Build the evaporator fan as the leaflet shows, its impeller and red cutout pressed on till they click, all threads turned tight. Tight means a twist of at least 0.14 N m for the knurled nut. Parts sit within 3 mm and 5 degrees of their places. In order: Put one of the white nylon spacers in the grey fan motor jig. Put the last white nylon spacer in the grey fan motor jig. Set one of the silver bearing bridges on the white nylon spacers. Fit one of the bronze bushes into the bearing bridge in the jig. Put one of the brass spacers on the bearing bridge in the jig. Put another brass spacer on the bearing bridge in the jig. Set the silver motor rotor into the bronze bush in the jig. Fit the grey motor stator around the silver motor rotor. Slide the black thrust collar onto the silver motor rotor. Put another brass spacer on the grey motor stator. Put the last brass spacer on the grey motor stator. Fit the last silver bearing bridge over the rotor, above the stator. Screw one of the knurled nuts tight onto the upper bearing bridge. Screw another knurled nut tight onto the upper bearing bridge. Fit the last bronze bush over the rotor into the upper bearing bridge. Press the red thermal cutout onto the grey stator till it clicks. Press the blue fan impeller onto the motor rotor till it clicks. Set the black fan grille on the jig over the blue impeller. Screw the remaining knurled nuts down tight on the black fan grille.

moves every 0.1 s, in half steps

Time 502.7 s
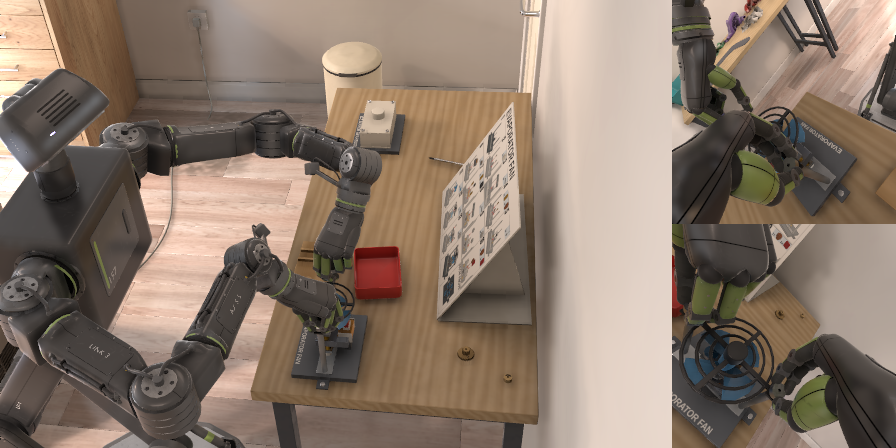C541 R472795523500600500600500508008t512535623i524560625m506556624r490541558l479540552e421750450 L479794557499600499550501586006t523464623i525438625m505446623r490459558l479460553e448763631

R499496501499536499500t501501500i500499500m500499500r500499501l500500501 L493498499500538500500t497499500i500502500m500498501r500501501l500501501
R499496501500494500500t500498500i500502500m500502500 L493498502501494499500t496503500i500499500m500495501
R500496500500442500500t501497500i500504500m500504500e474500460 L492498500501442499500t496505500i500497499m500493501r500500501e481498550
R497496500500408500500t502495500i500507500m500507500r500500502l500500502 L492496500500410500500t496505500i500497499m500492501
R497496500501402499500t503495500m500508501l500500503e463500452 L492496500499402501500
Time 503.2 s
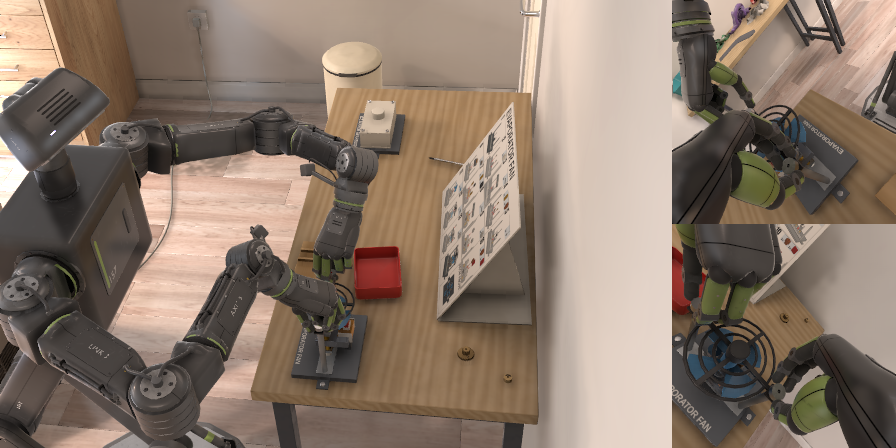C541 R473794523499600500599501515015t511531624i524563625m506560624r490540559l478540553e419750446 L479794557500600500545500589013t522467623i525436625m505443623r491460559l478461553e446762637

R500498500501406499500t504504501i500496500m501498501r500500507l501499506e473490467 L494498500499406501500t493498501i499505501m501500502r499500508l500500506
R501498499501412499500t503505501i499491500m501497501 L499498499499410499500i499509501m501496502
R501498496501414499500t501505500i499495500m500495500 L500498500499414499500i499504500
R500502497501436499500t500501500i500495500m500499500e501508501 L501500501499436499500t500494498m500503499r500499501
R499502499500470500500t500508497i499496498m500495498 L506500503500468500500t504482494i497505497m500509497r500499498l501500498
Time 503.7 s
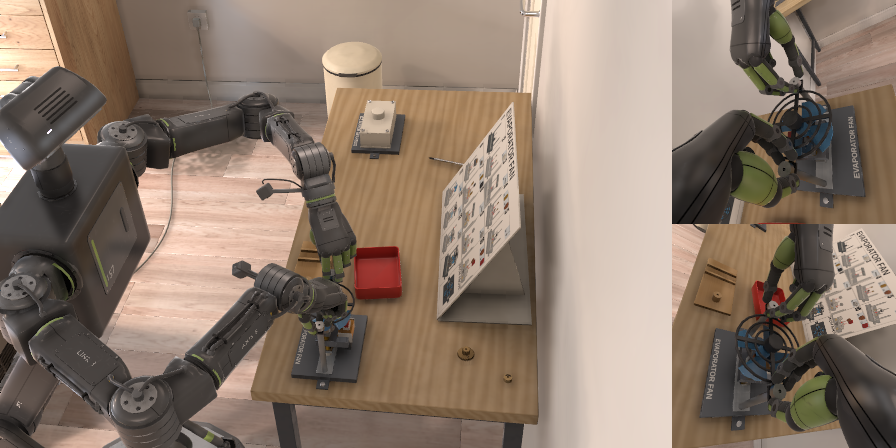C541 R472794524500600500553499585014t515532625i524562626m506561626r490540566l479539559e415750442 L477794557499600499462500593014t515467624i525440625m506436625r490460566l478461559e439761649

Rt501519493i498490496m500491496r500500498l500500498 Lt502483493i497506497m500511496r500500497
Rt503528488i497485494m499486493r500500497 Lt501482493i498506498m500513495r500500497l501499497
R499498499500520500500t503525490i498487495m499489494l501500497 L504498501501520499500t498481493i499507498r500500497
R499498499500552500500t503520493i498489496m499491496r500500497 L503498500501552499500t498480493r500500497l500500498
R500498500499574499500r500500497l501500498 L501498501500574500500t497479492i499508497r500500497l500500498
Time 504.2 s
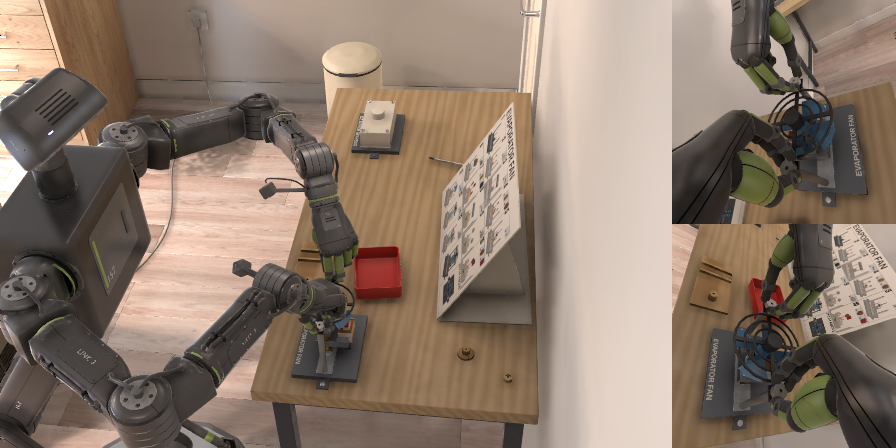C541 R472794524500600500565500576010t513534624i524560625m506560625r491540563l479539556e415748441 L478794557500600500475500597010t521465624i524441624m506439625r490460562l479460556e440761647

R500498500499580499500l500500498 L500498500500582500500t495478491i498509497m499511495l500500498
R499496501501580499500t505520493m500492497r500500497l500500498 L499498499500582500500t492478490i498511496r500499497l501499498
R500496500501580499500t506523491i498489496m500492496l500500498 L499498499500582500500t489479491i498512496m500511495l501499498
R499498499500582500500t507526490i497489496m500490496r500500497l500500498 L499498499501582501500t486479490i498513495m501510494r500499498l500499498
R499498499500582500500t508528488i497488495m500488494r499501498l500501498 L501498499501580499500t485480491i497514495m501508496r500499498
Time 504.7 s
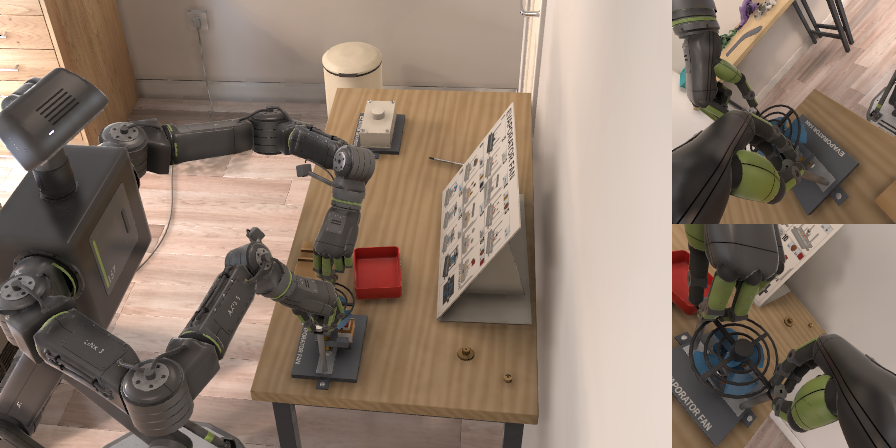C541 R472794524500600500599500512009t511535623i524558625m505559625r491540559l479540553e420745448 L478795557499600499547501588003t527460622i524440625m504444624r490459558l479459552e447763634

R500498497500560500500t509527488 L500498500501560499500t492480491i497512495m501509495l500499499e523488445
R500498497499528499500t511527488i497487495l500501499 L500496500500528500500t492479490i497513495m501510495r500499499
Rr500501499l500501499 Li498514495r500499499
R500498497499502501500
R500498497 L499496499501500499500
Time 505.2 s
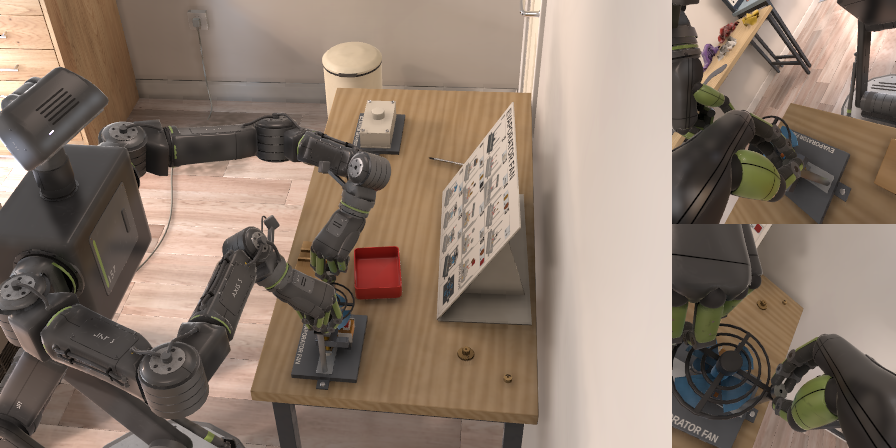C541 R472794524501600500599499485008t512535623i524558625m506559625r490541557l478541552e424745453 L478795557499600499569502572000t528455620i524441625m505445623r490458556l478458551e450762627

Rt510526489r500501499 L499496501t494484492m500510495
Rt505513496i498494498m500494498r500501500 Lt493487495i497511496m501508497
Rt500499500i500501500m500501500r500499500 Lt492500500i498503498m501499499r500501502l500500502
R500498497500474500500t500498500i500502500m500502500r500499500e486496479 L499496501500474500500t490514504i500495501m501491502r500502505l501503505
R498498496500430500500t500496500i500504500m500504500 L499496501501430499500t490518504i500493501m501489502l501502504
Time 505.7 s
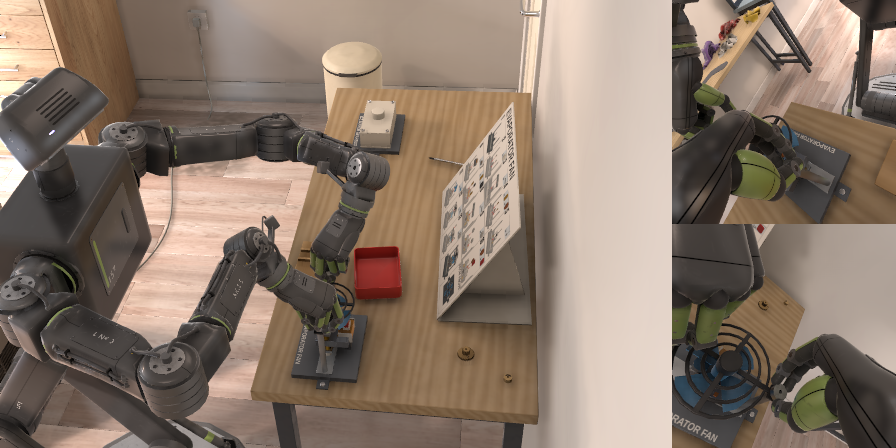C541 R472794524500600500599500487012t511533624i524559625m506560625r490541557l478541551e423744452 L478794557499600500568501573000t529455620i524440625m505444623r490458558l478458552e449762629

R497496497500406500500t502495500i500506500m500506500r500499502l500499502 L499496501501406499500t487521504i500493501m501489502r500501503l500501503e465500579
R499496499500404500500t503495500i500507500r500501505l500499503e464498453 L501498501499404499500t485521503i500496500m501492501r500500502l500500502e481496548
R500498500501408501500t503505500i499502500m501496500r500500509l501498508e475490471 L499500499497410500500t492503501i500504500m500503500r500500505l500501504e467494559
R500498500503414500500t502506500i500501500m501495500 L497500500497414500500t498497500i500505500m500510500
R499498499501418499500i500501500 L500500503499418499500i499505500m500511500
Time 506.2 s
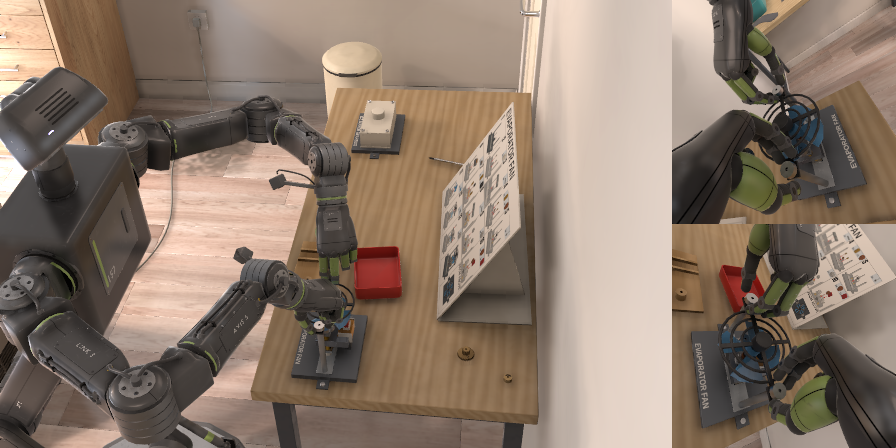C541 R472794523500600499578501563019t514530624i524566625m506563625r490540563l479539557e415744442 L478794557499600500494500600025t513475625i525436626m506435625r490460564l479461558e441761646

R500498500501438499500t501504500m500501500e501514501 L503500503499438499500t502498500i498507500m500505500
R499500501503470500500 L507500504500468497500t501495499i498502499m500502498
Rt500503499i499499500m500498499 Lt502486496i499504498m499506496r500500498l500499498
Rt501512496i499494499m499493498r500500498l500500498 Lt502475492i498509496m499510495r500500497l501500497
R497496503500518500500t502520492i499490498m499489496r500500497 L497498503500518500500t503471489i498513495m499513494l501500497
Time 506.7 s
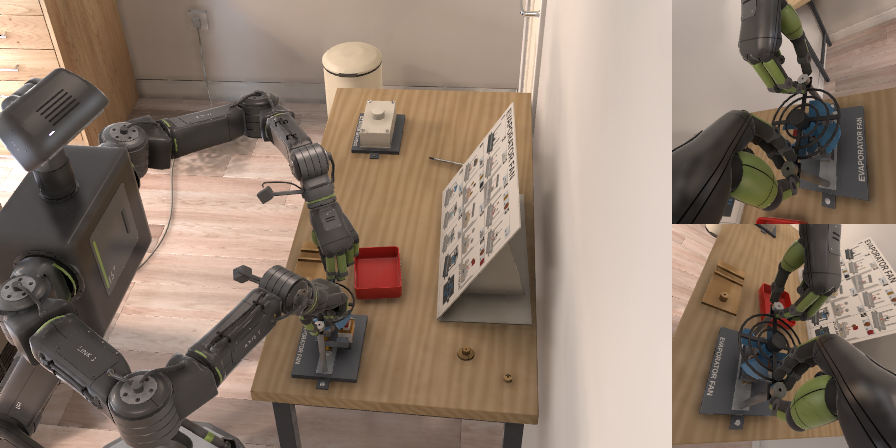C541 R473794523500600500551500586015t515534624i523566625m506561625r490540565l479539559e415746442 L478794557500600499459501591011t515468624i524442624m506442624r490460564l479461558e439760649

R499496501500548500500t503525490i499489497m499488495l501500497 L499498501501550501500i497514495r500500497l501499497
R497496503500572500500t503527488i499491497m500488494r500500497 L500498500503572500500r500500497l501500497
R497496503500580500500r500500497l501500497 L497500500500580500500t500474489i497515494l500500498
R500496503501582499500t505526489i498490497m500487495 L497500500500580500500t497474489r500500497l500500498
R500496503500582497500t508525489m499486494r500500497l500500498 L496500502500580500500t494474489i499514494m500508496l500500498
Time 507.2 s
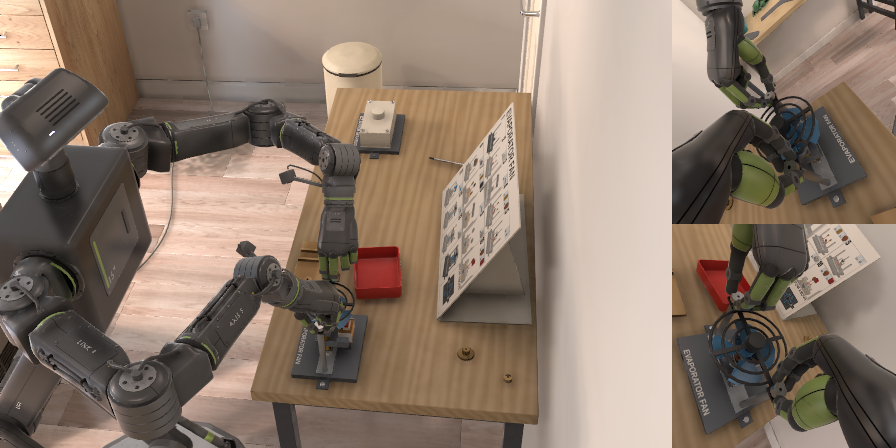C541 R472795523499600500590501543009t510537623i524562624m507560625r491540561l480539555e416742443 L479794557499600499517501599008t523466624i523441625m505446623r491460560l479461554e444762641

R499496501499582499500t509526489l500500498e533482544 L496500502501582499500
R497496506500580500500t510525489i498490496m499491496r500501497l500500498 L496500502501582499500t489475490i498515495m500506497r499499498l500499498
R497496506500562497500 L496498502500564500500i496518493
R499494504500532497500t513524490i497488496m500493497r499501498l500501499 L497498503500532500500t487476490i496518493r500499498
R500494508t513521491m500495497r499501499l500501499 Lt486477490i497516493m500509495r500499499l500499499
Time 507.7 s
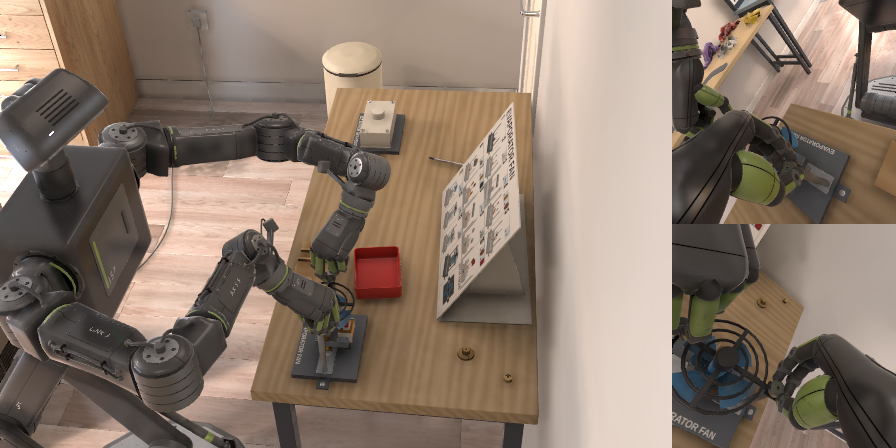C541 R472795523500600500599500486001t509541622i524563624m506552622r490541557l479539552e423739453 L478794557498600499569502573006t524464623i523442625m505445624r490459557l479459552e450762627

Rt513523490i498485495m500493496r499501499
Ri498484494r500501499l500501499 Lt485478490r500499499
Rt507512496i499492498m500498500 Lt493489496i499508497m501505498
R502494510500500500500t500499500i499500500m500502501r500499500l500500501 L501498501500502497500t501500500i500500501m501500500r500501500
R502494510500476500500t500498500i499503500m500504501l500499501 L501498501500478497500t500502500i500498500m500498500e495496517
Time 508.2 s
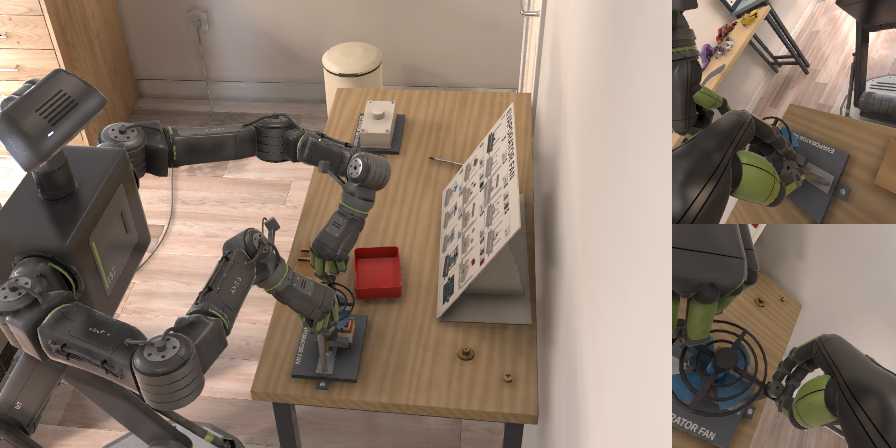C541 R472795523500600499599500485001t509540622i524563625m506549621r490542556l478541551e423739453 L478794557499600500569501572008t525465623i523441625m505445624r490458556l478459551e450761627

R502494507500434500500t500496500i499505500m500507501 L499498501501434499500t499503500i500496500m499496500
R500494508501406499500t502492500i500507500m500514503r500500502l500500502 L497498503500408500500t495506500i500495499m500491500r500501502l500501502
R500494508501404499500t504491501m501519505r500499504l501498503e464498456 L497498503497408500500t492506500i500494499m501491501r500500504l500501503e465498571
R502496510501410499500t506501502i501495501m501510508r500499509l501499507 L497498503497414500500t490498501i500502501m502501502r500500509l501502508
R502498510501416499500t505502502i501490501m501507508 L499498504499418499500t494496501i500504501m501502501
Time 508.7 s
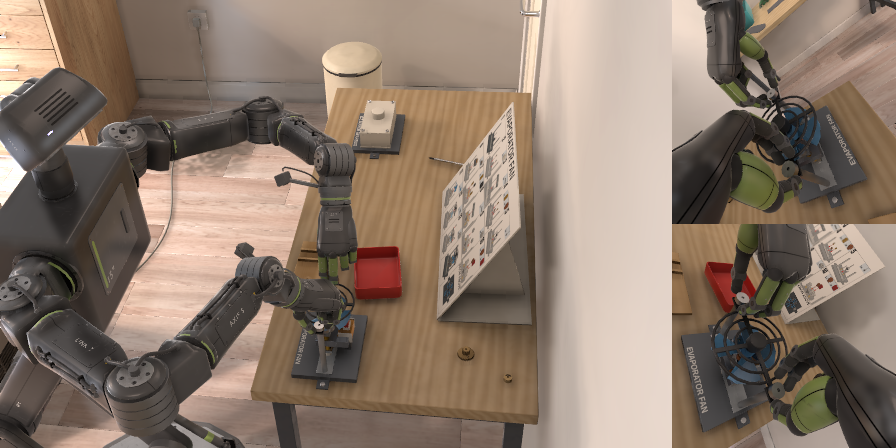C541 R472794523500600499584500555019t512531623i523569625m506561623r490540561l479539556e415739443 L478794557499600500504500600021t518472624i524435625m506436625r490460561l478460555e443761644

R500502503500420500500t503504501i500489500m500504502 L499500501500420500500i500507500m501504500
R499498499503434500500t501504499i500499499m500499499 L497502500499432501500t500494500i500506500m500505500
R493500499503462500500t501517494i499493496m500494496r500501498l500501499 L497502500500462500500t501490497i499504498m500504498
Rt502527489i499487494m499487494r500500497l501500497 L497502503t503479492i498508497m499508496r500500497l500500498
Rt503529487i499483494m499488494r500500497l501500497 Lt506469486i497512494m499511493
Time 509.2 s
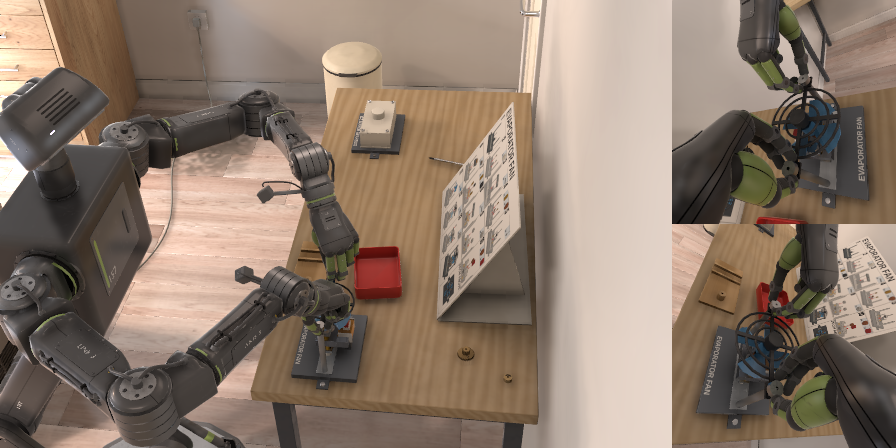C541 R473795523501600500551499586007t514537623i523565625m506554622r490540564l479539557e415744442 L478794557500600499459501591011t513467624i524441625m506442624r490459564l479461558e439759649

R490498507499510501500r500500497l501500497 L499500501500512500500i498513495m499511495l501500497
R493496507499540501500t506524489i499487496r500500497 L499500501500540500500t507470487i498514495m500511495r500500497
R493496507500564500500m500495498r500500497l500500498e500464506 L499500499501566501500l501499498
R493496507500576500500t509524490i498487496r500500497l500500498e505464510 L499500499503578500500r500500497l500500498
R493496507500580500500t510524490i497486496l500500498 L497500500500582500500
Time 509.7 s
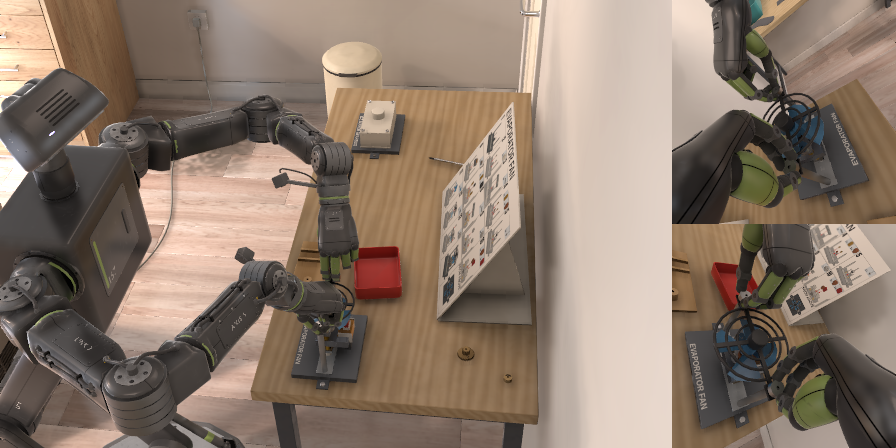C541 R473795522499600499585501553000t509541621i524563624m505550620r490540560l479539554e414739442 L479794557500600500505500600008t520466624i524441625m506445624r490459560l479461555e442761645

R495496509501580499500m500497499r500501497l500501498 L496500499500584500500t500471487i497515494m499508496r500500497l500500498
R496496510500580497500t509522491i497486496m500496499l500501498 L496500499501584501500
R495496512499580499500 L494500500501582501500t494472488m500505497r500499497l500499498
R495496512500572497500t510522490i498486495m500493497r500501499l500501499e536488555 L496498502500574500500t492473488i496517493e528490434
R493496510501542499500t510518492 L494498500500544500500
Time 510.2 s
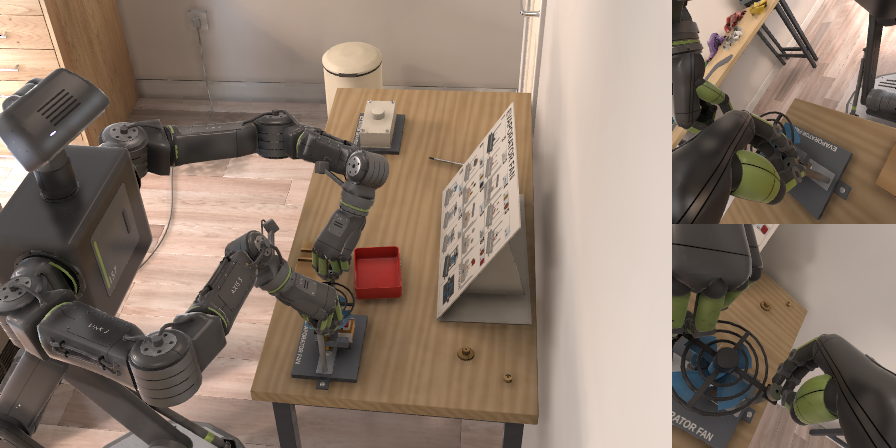C541 R473795523500600500599500488000t508549619i523559624m506555624r490541557l478541552e422736452 L479794557500600500567501575003t527462623i525438626m505448622r491459557l479460552e449761630

Rt509514494i499489497r499501499l500501499 L493498502500516500500t487476489i495519492m501502499r499499499l500499499
Rt509513495i498490497m499489495r499501499 Lt485477489i495520492
Rt509511496i498491497m499489495
Rt509510496m499490495r500501500 Lt493485494i497513495m501500500
Rt508500500i499497499m500496497r500500502l501499502 Lt497496499i500504499m501500500
Rt507485503i500504500m501505499r500499506l501499503 Lt500502500i501499500m500498500
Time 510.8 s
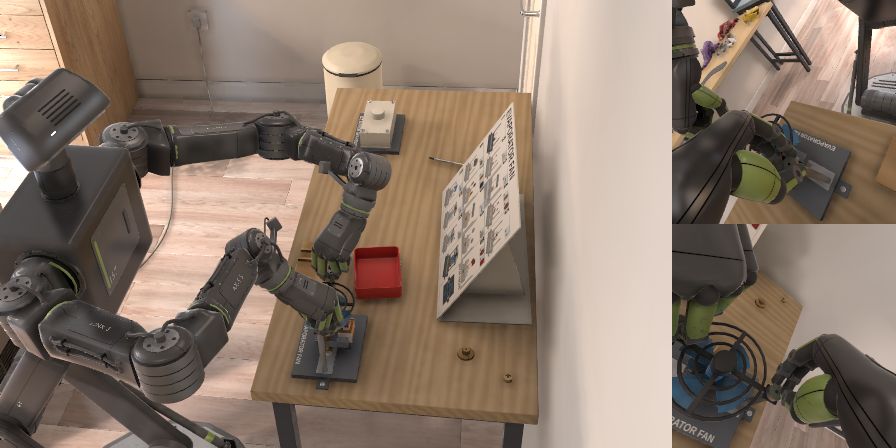C541 R473795522500600500599500485000t508549620i523559625m506558625r490542557l478541552e423735454 L479794557500600500568500573005t529463623i525437626m506449622r490458556l478459551e450760628

Rt507477505i500509501m501510500r500498508l500499505 Lt499504500i500497500m500496500
R493496510t508474505i500509500m501509500r500499507l500499504 Lt497506500i500494499m500490501r500501501l500501501
Rt509471506 Lt491510501i499493499m500484503r500501504l500501504
Rt510469506i500502500r500500502l500500502 L492496503t489509501i498494499m501481504l500501503
Rt512467506 Lt491505501i498495500m501489502r500501507l501501506
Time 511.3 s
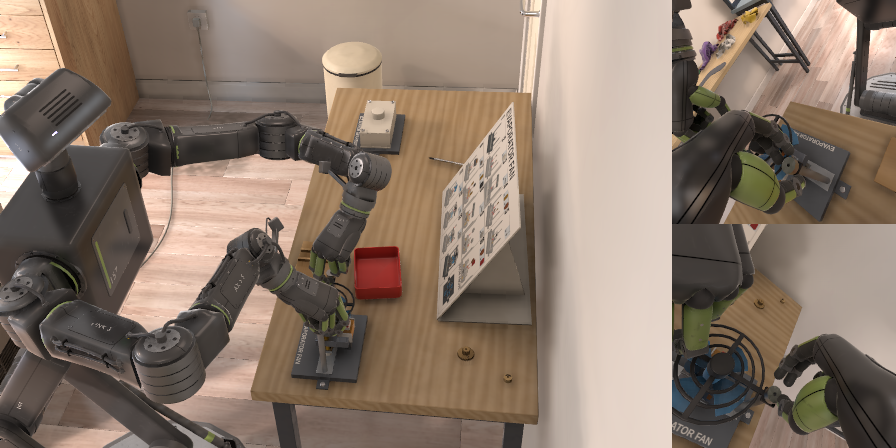C541 R473794523500600500599500486026t512527624i523569625m507568625r490540565l478540557e423735454 L479794557500600500569500573027t519474624i524431624m506433624r490459560l478460555e450760628

Rt514468504l500500502 Lt495502501m501493502l501501504
Rt502497500i500499500 Li500499501m501498501r500500504l501501504
Rt496511499 Lt498500500i501503500m500502500r500500502
Rt494514500 Lm500503500l500500501
Rl501499501 Li500503500r500500501
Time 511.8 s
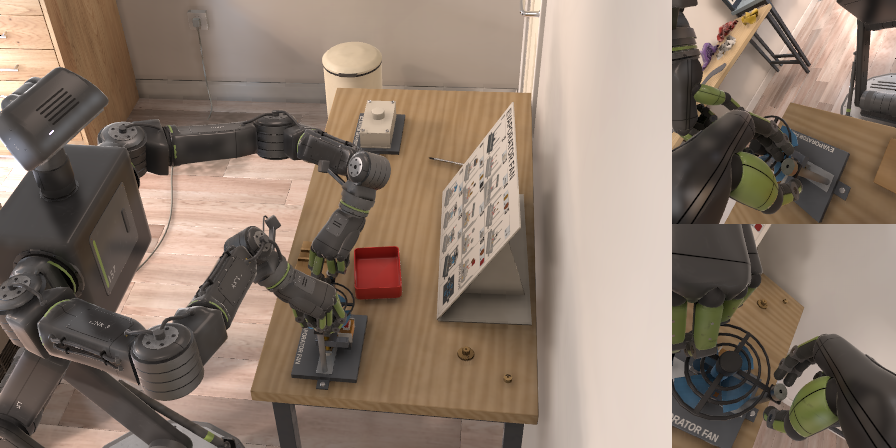C541 R472795524500600500599500485030t516523625i523568625m507568625r490540566l478540559e423735454 L478794557499600499569501572028t515474624i524431625m507431625r490460566l479461559e450760628

Rt498504500 Lm500502501
hold
R496482499 L496484502
R494462497t500498500i500503500m500503500 L496462504t500503500i500497500m500498501
R480446487t500492500i500509500m500509500 L485444516t500509500i500491500m500491500
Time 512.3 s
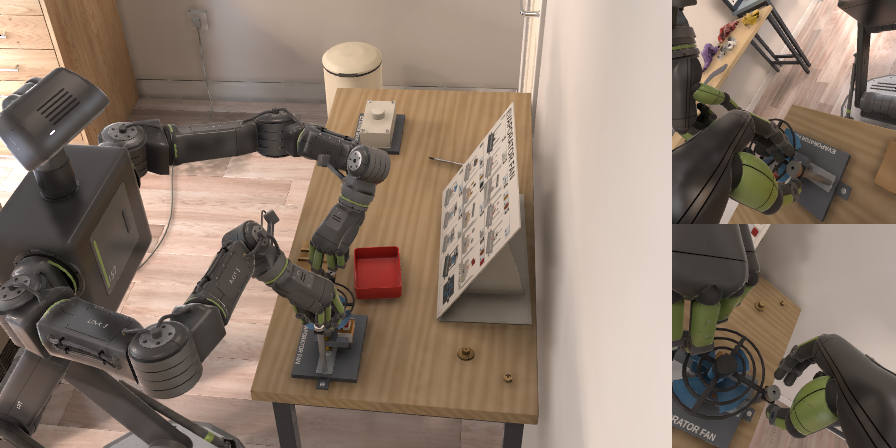C541 R472790523500600500599500485030t515524625i523569625m507569625r490540566l479539560e422734454 L478789558499600500569501572030t515476624i523431625m507431626r490460566l478461559e450759628

R459442476t500492500 L470440532
R446446467 L459444544
R445452468 L455450549e482482546
R455464472 L465462541e483484539
R468474479 L476472529e488490525
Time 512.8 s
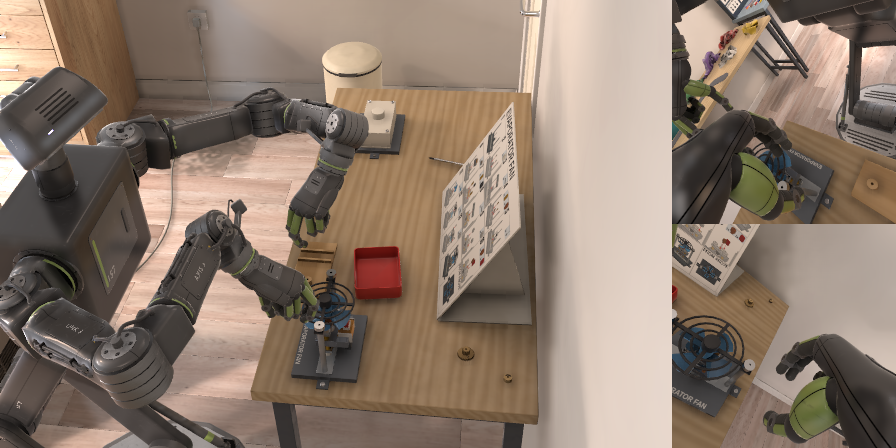C541 R459778516501600500599499485044t515517624i523577625m507577625r490540566l479539560e414727445 L469777569500600500569500572045t515483624i523423625m507423626r490460566l478461559e446754639

R482486487 L487486518e495496512
L495494506e497494506
Le501498499
hold
hold
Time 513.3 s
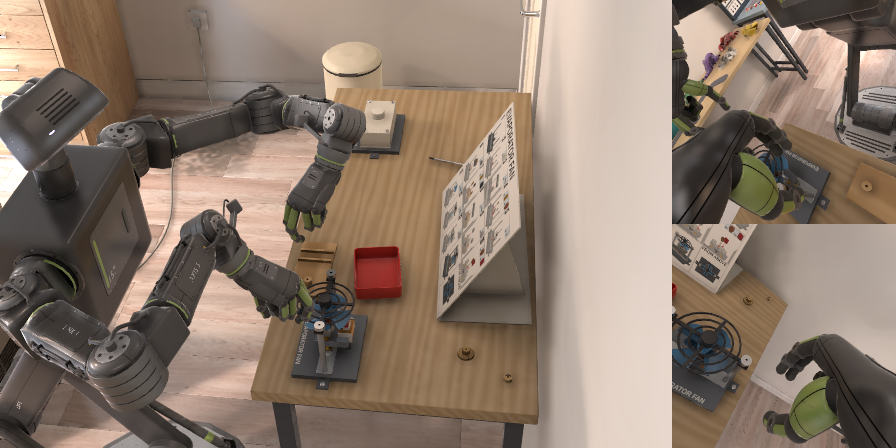C541 R458776515500600500599500485045t515517624i523577625m507577625r490540566l479539560e412727443 L468776571499600500569501572045t515483624i523423625m507423626r490460566l478461559e445753641

hold
hold
R497498500 L497498500
hold
hold
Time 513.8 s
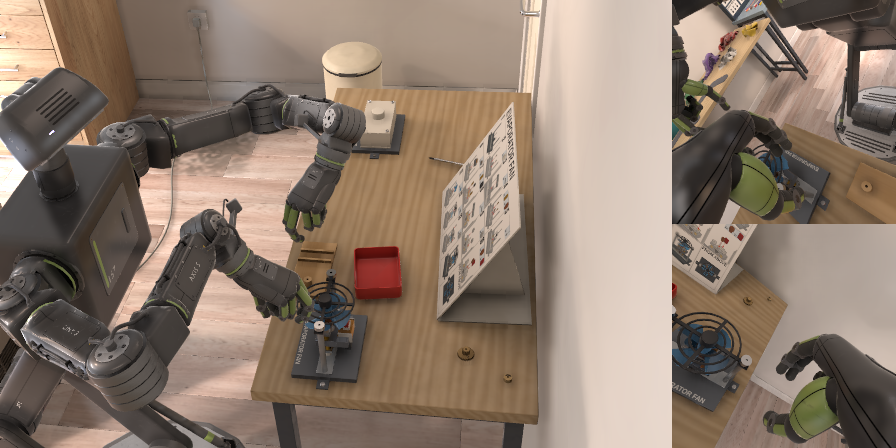C541 R458776515500600500599500485045t515517624i523577625m507577625r490540566l479539560e412726443 L468776571499600500569501572045t515483624i523423625m507423626r490460566l478461559e445753641

done
